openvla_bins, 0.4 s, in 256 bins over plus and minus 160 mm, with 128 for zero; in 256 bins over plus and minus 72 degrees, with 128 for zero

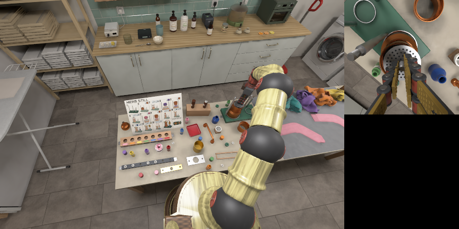R 524 -98 1109, 0 55 84, -52 72 -47, 9. Base. Camera 1895, 0 -53 -85

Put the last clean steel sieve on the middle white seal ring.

128 127 128 128 128 128 0 128 128 128
